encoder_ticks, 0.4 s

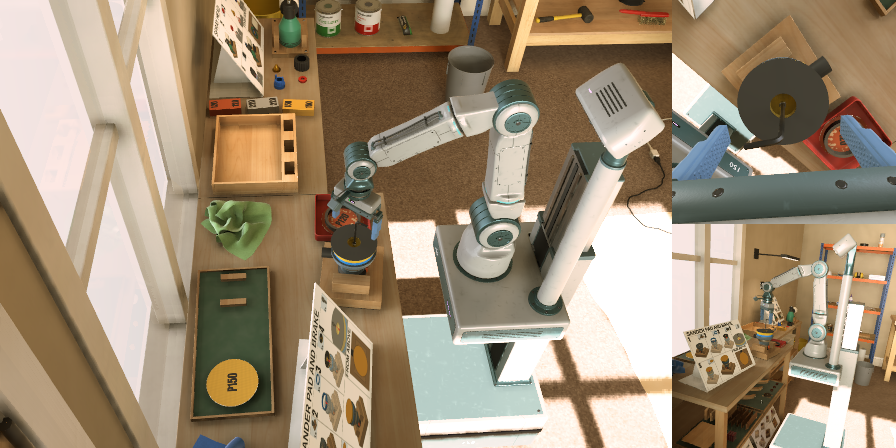R joints -1 1 0 119 0 60 -50, 424 3 244, 0 -1 -100, 77 -64 0, 110. Torso joints 480. Base. Camera 578 1077 1530, -6 -64 -77, -100 7 2
2039,2055,2046,3407,2044,2729,1483,110,480,0,0,2048

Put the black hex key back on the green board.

2065,2026,2018,3457,2154,2655,1361,87,480,0,0,2048
